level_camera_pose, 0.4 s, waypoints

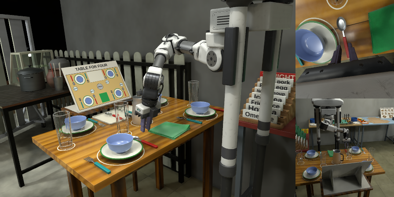R -31 398 953, -18 97 17, 71 1 70, 22. Base. Camera 1216, -1 27 96, 100 5 0
R492599488482597517571501570022 B500500500

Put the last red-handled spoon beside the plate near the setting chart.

B533507508
